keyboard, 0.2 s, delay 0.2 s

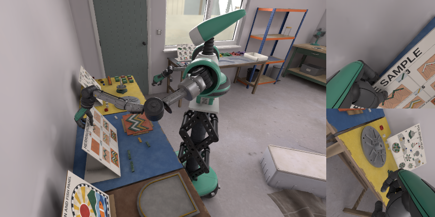R -46 706 1499, -18 88 43, -92 0 -39, 11, tips 18 29 107, 18 65 108, 6 44 74, -10 40 66, -22 39 59. L -398 596 727, 26 96 4, 95 -27 14, 0, tips 16 -37 124, 21 -51 125, 4 -49 124, -12 -48 121, -27 -53 109. Base. Camera 837, 2 55 84, 100 -3 0

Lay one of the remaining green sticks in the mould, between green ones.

L> a1 thumb 0 8 3 index 1 -6 3 middle 0 -2 1 ring 0 -1 0
